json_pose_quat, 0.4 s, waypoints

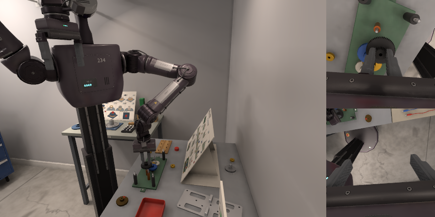R 334 -137 606, 0 0 -100, 59 -81 0, 110. L 260 146 89, 0 0 -100, -57 -82 0, 19. Base. Camera 962 -231 622, -78 56 -30, 60 80 -5
{"right": {"position": [0.334, -0.137, 0.606], "rotation": [0.001, 0.950, 0.311, 0.000], "gripper": 0.110}, "left": {"position": [0.260, 0.146, 0.089], "rotation": [0.000, -0.955, 0.297, 0.001], "gripper": 0.019}, "base": [0.000, 0.000, 0.000]}

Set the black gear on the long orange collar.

{"left": {"position": [0.260, 0.146, 0.072], "rotation": [0.000, -0.955, 0.298, 0.002], "gripper": 0.000}}
